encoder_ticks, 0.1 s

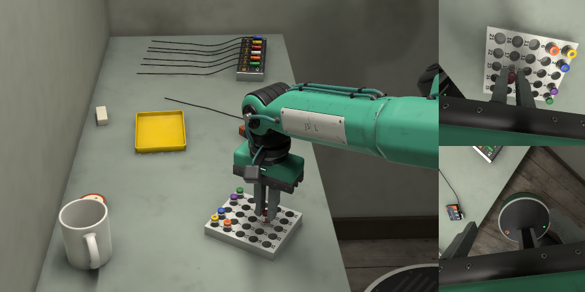R joints 123 10 -94 80 122 -98 71, 538 45 304, 0 0 -100, 0 -100 0, 110. L joints 52 127 -65 134 102 -70 -67, 249 540 53, 0 0 -100, 97 22 0, 12. Torso joints 526. Camera -276 1202 759, 57 -60 -56, -72 -69 -1
3451,2158,983,2957,3437,937,2860,110,2642,3491,1313,3573,3205,1247,1286,12,526

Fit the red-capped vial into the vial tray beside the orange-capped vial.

3451,2157,983,2957,3437,937,2860,110,2639,3487,1301,3573,3194,1259,1289,9,526
